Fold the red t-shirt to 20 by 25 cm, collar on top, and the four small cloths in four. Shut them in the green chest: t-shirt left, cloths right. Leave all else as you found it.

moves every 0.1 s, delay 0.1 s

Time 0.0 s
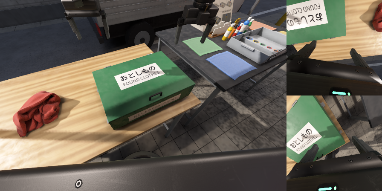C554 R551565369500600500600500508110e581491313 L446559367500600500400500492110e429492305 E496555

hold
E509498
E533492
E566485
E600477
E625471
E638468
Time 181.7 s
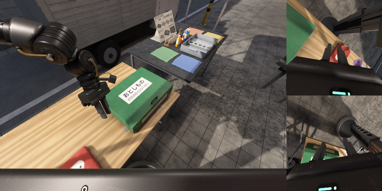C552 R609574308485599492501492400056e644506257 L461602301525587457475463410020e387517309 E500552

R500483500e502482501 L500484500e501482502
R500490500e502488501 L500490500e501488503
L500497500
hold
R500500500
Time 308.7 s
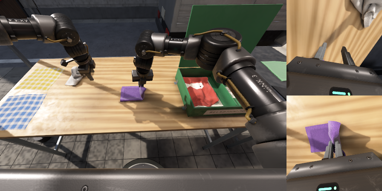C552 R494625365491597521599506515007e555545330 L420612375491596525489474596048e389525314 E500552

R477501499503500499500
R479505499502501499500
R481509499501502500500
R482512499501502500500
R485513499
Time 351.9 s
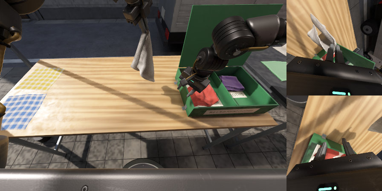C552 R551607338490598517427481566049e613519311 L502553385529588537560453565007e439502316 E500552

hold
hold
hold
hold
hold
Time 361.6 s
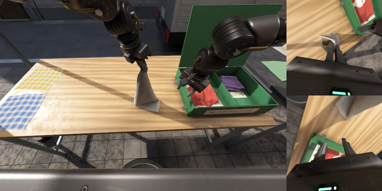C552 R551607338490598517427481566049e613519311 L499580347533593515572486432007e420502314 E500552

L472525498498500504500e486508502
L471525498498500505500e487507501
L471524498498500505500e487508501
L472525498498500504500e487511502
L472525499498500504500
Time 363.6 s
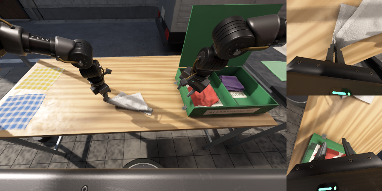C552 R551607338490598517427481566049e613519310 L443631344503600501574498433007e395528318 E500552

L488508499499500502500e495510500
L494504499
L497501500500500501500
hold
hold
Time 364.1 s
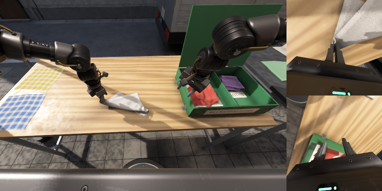C552 R551607338490598517427481566049e613519311 L437635344500600499574499433007e392532318 E500552

hold
hold
hold
R494500503499503501500
R488501507498506502500
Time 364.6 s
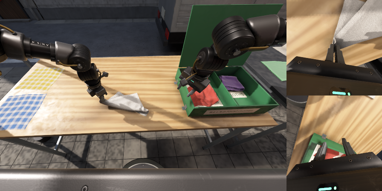C552 R551607338490598517428481566049e613519311 L437635344500600500574500433007e393532318 E500552

R480502511497509503500
R475503514496512504500
R471504516496514504500
R470505517496515504500
R470506516496516505500
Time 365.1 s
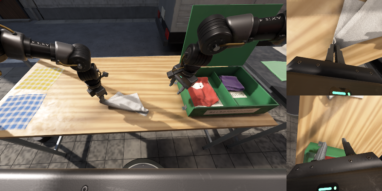C552 R539608344488598513443482580049e605521316 L437635344500600500574500433007e393532318 E500552

R470507515496516505500
R471508515496516505500
R471509515495516505500e476509511
R471509513495516505500
R471509512496516505500
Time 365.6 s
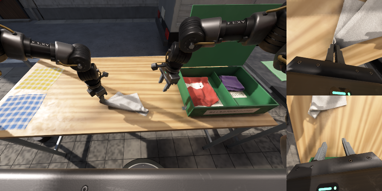C552 R524612352483598509470486594049e592526323 L437635344500600500574500433007e393532318 E500552

R472510511496516505500
R473511511496516505500
R473511510496516504500
R472511510496516504500
R472511509495516503500
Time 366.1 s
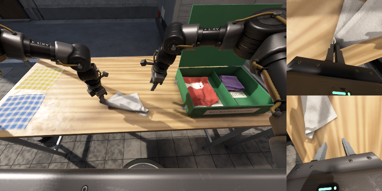C552 R510618358478597507498493600049e580534328 L437635344500600500574500433007e392531318 E500552

R473512508495516503500
R473514507495516502500
R474516507495516502500
R476518506495516502500
R479521505496515502500
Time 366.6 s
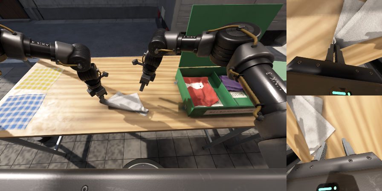C552 R496625362475597504527503596049e567542330 L437635344500600500574500433007e393531318 E500552

R483524504497512502500
R487526502498507502500e487518500
R492523501499503501500
R495519501
R498511500
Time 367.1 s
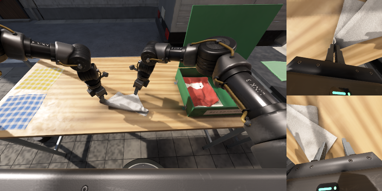C552 R489637363473596503541508591049e558552330 L437635344500600500574500433007e393532318 E500552

R499504500
hold
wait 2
R500501500
R499504500
R498506500
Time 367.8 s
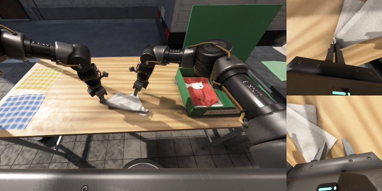C552 R489639363473596504540508591049e557554330 L437635344500600500574500433007e393532318 E500552

R497507500
R497507500
R497507500
R498506501
R498504500
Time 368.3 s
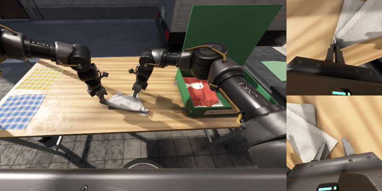C552 R487643363473596504540508591049e555556330 L437635344500600500574500433007e393532318 E500552

R499503500
hold
R500503500
L500501500
R499503499500500500489
R498502496
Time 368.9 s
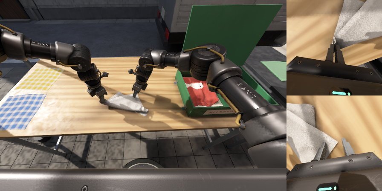C552 R487644364473596504541507591049e555557330 L437635344500600500574500433007e393532318 E500552

R497502494499500500476
R497502493
R498502495500500500490
R498502494500500500490
R498502495500500500492
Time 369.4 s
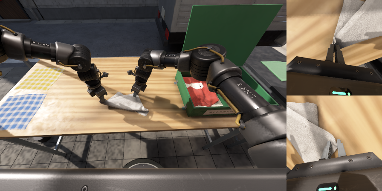C552 R486644361474596504541507591016e555557330 L437635344500600500574500433007e393532318 E500552

R498502494500500500493
R498502495
R499502497500500500495
hold
hold
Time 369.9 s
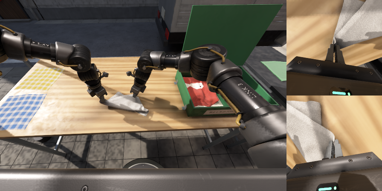C552 R485644359473596504541507591006e555557330 L437635344500600500574500433007e393532318 E500552

hold
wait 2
R502496501501499500500 L501495501501503499500
R504488501502498500500 L502490503502506498500
R507479502504496499500 L504485505504509497500
R509472502505495499500 L505481506505512497500
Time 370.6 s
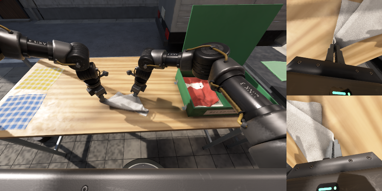C552 R486641359473596505539506592004e556556330 L438633344502600501570500429007e392531317 E500552

R510466503506494499500 L507476507506514496500
R511465504506493500500 L507474509506514496500
R512464504506492500500 L509472510507514495500
R513464505506492500500 L510472512507513495500
R513464505506492501500e518474497 L510471514507513495500
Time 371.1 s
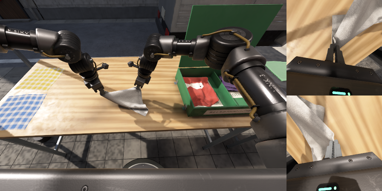C552 R491624361473595512528496596004e564545330 L441620349511599511552504414007e387524313 E500552

R513465505505492501500e520472495 L511469515507512495500
R514464505505492501500e521474494 L512468516508512495500
R514465505505492501500 L513468517508512495500
R514465506505492501500 L513468519508512495500
R515466507506492501500 L514469519507512495500
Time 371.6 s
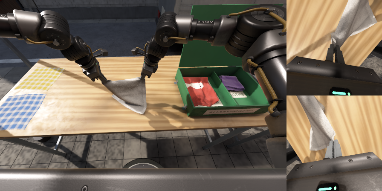C552 R498606364469593517515487598004e574532328 L447604357523595521533512406007e384518308 E500552

R516468508506492501500 L514470519508511495500e501489495
R516470509505492501500 L514471518508511495500
R517470511505493502500 L515472519507510496500
R517471514506494503500 L516472519507508497500
R518474517507495503500 L517474520507507498500
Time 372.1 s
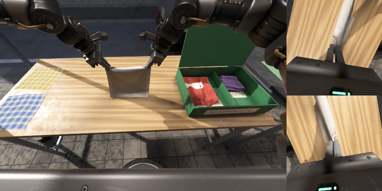C552 R506589369464591522503477597003e584523324 L454589367534590527516523404007e385513307 E500552

R520475520507495503500 L518475520507507499500
R519477520506496502500e515490492 L518477519506507499500
R517481519505496502500e511491493 L515480516505506499500
R512486515504497502500 L511486512504504499500
R508491511503498501500 L507490508503503499500
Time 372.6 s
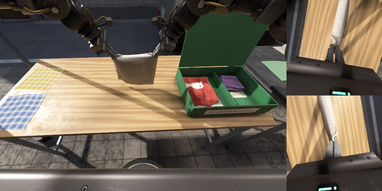C552 R515578378458586528497468595003e592519320 L462577376540586532506532406007e391509308 E500552

R505494506 L504495505
hold
L500500500
hold
hold
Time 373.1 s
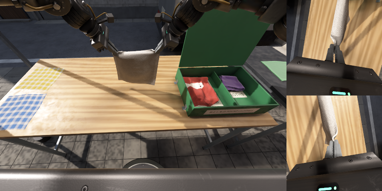C552 R516576380457585529496466594003e593518320 L464576378541585533504534406007e393509309 E500552

hold
hold
hold
hold
hold
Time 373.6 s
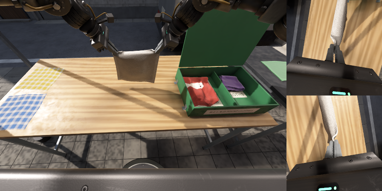C552 R516576380457585529496466594003e593518320 L464576378541585533504534406007e393509309 E500552

R500500500
hold
hold
hold
hold
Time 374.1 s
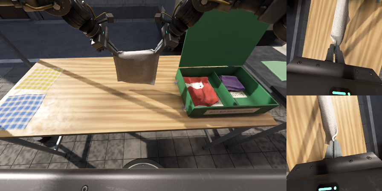C552 R516576380457585529496466594003e593518320 L464576378541585533504534406007e393509309 E500552

hold
hold
hold
hold
hold
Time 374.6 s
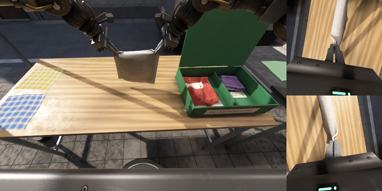C552 R516576380457585529496466594003e593518320 L464576378541585533504534406007e393509309 E500552

hold
hold
hold
hold
hold
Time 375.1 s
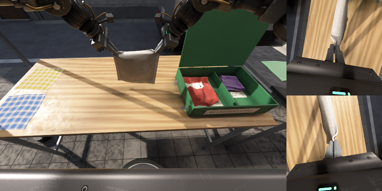C552 R516576380457585529496466594003e593518320 L464576378541585533504534406007e393509309 E500552

hold
hold
hold
hold
hold
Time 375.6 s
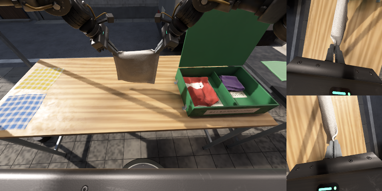C552 R516576380457585529496466594003e593518320 L464576378541585533504534406007e393509309 E500552

hold
hold
hold
hold
hold
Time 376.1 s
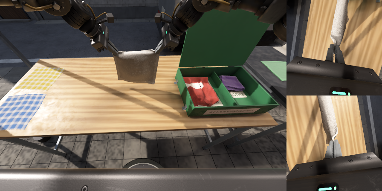C552 R516576380457585529496466594003e593518320 L464576378541585533504534406007e393509309 E500552

hold
hold
hold
R500501499
R500505499 L500505499
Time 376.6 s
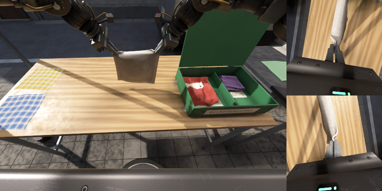C552 R516576380457585529496466594003e593518320 L464576378541585533504534406007e393509309 E500552

R499511499 L500512499
R499517498 L500519497
R499522496 L500522495
R500522491 L501523491
R500521485499499500500 L501522485499500500500
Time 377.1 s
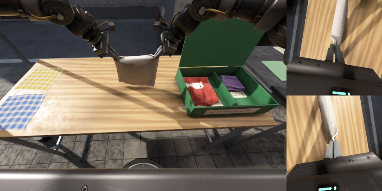C552 R516584379457585529496466594003e594522321 L464584376541585533504534406007e392512310 E500552

R501519479498499500500 L501519479497500500500
R502518475497500500500 L501518475497500500500
R501518473496500500500 L501517474497500500500e493503498
R501518474 L502518474497500500500
R501518476497499500500 L501518476497500500500
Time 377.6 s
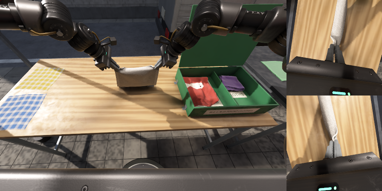C552 R516594368457587525496470595003e600528321 L465594365541586529505530405007e388517310 E500552

R501518476497499500500 L501519476496500500500
R501518476496500500500e508507498 L501518476496500500500
R501519476496500500500 L501519476497500500500
R501519476496500499500 L501520475496500500500
R501519476496499499500 L501519476495500500500
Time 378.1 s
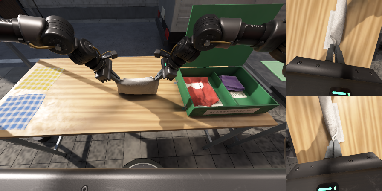C552 R517603356456588520496476597003e604532320 L466603353541588525505525403006e385520310 E500552

R501520476495500500500 L501520477495500500500
R502521477494500500500 L501520477495500500500e497508502
R502521477494500500500 L501521477495501499500e498509502
R501520478495499500500 L501519478495501499500
R500518479496499500500 L500519479495500500500
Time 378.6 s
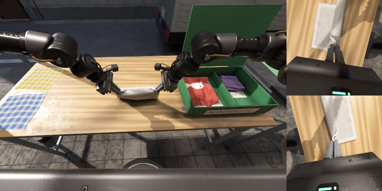C552 R518614344457589513495484599003e606539320 L466614342542589517505516401006e384525311 E500552

R500516482496500500500 L501516482496500500500
R501513487497500500500 L501513487497500500500
R501510490497500500500 L501509490498500500500
L500504495
hold
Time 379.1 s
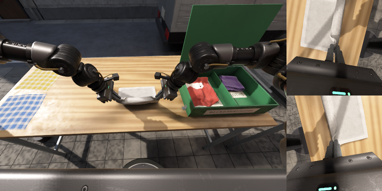C552 R518621337457590508495489599003e607544321 L467620334542590512505511401006e383530312 E500552

L500500500
hold
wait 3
R500500504500501499500 L499500504500499500500
R499500509500502499500 L499500509500498501500
R498501515500503498500 L498501515500498501500
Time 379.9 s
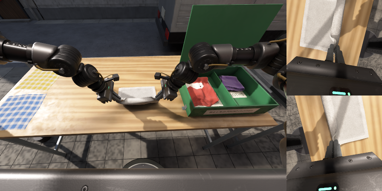C552 R518621337457590508496489599003e606544321 L466620335542590512505511401006e383530312 E500552

R498501519500503498500e491494504 L498501519499497502500
R498502522500504498500 L498502521499496502500
R497502523500504498500 L498503522500496502500
R497503523500505498500 L497504522500495502500
R498504523500506497500 L497505523500494503500
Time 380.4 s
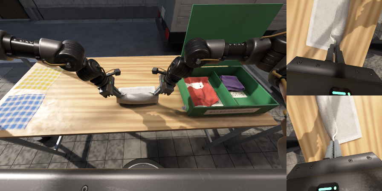C552 R517621347461591510501490599003e601542323 L466621344538591513511510401006e387530314 E500552

R497507523500508497500 L497506523500492503500e515499508
R497509523501510496500 L498508522500490504500
R498512522501511496500 L497511522500489504500
R498513522501511496500 L498514521500489504500
R498514521501512496500 L497515520500489504500
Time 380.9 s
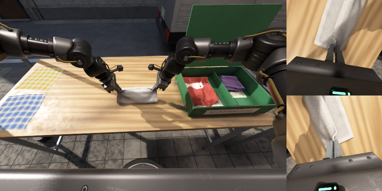C552 R515625358468593515514489598003e592544326 L464625355531593518524511404006e394531318 E500552

R498515519501512496500 L498515519499489505500
R498516517500513496500 L498516517498488505500
R499516516499513496500 L498516515498487504500
R498516514499512496500 L498515513498487504500
R498515512499511496500 L498515511498489504500
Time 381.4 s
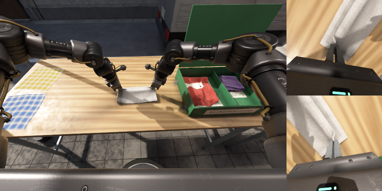C552 R514633368478595521534487593003e582548329 L463633365520596521543511410006e403536323 E500552

R499511509500509497500 L499512508499492503500
R500508506500506498500 L499508505499494502500
R500504502500503499500 L500504502
hold
hold
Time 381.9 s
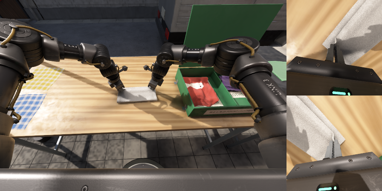C552 R514639372486596522545486588003e574552330 L462639369512597520554510416006e409540326 E500552

hold
R500500502 L500500504
R500501505 L499500507
R500501507 L499501508
R500501506 L499501507
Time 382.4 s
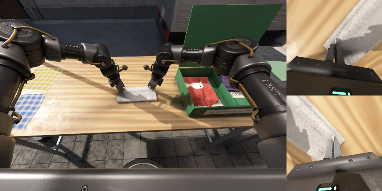C552 R514639373486596522545487588003e574552330 L462639370513597520554510416006e410540326 E500552

R500500504501501500500 L500501505
R500500501
hold
hold
R503500504499500500519 L498499502500500500516
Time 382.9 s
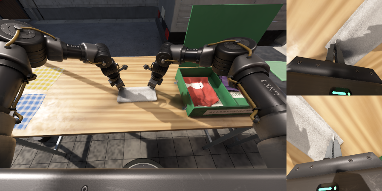C552 R514639375486596523546486588003e573552330 L462639372513597520554510416006e410541326 E500552

R506499509499499500500e500496501 L494499507
R509498515e500495501 L490498513
R510495517500501500511 L487496516500499500508
R510490511499506500500 L486490513500497500500
R508483504499512500505 L487483508501496501503
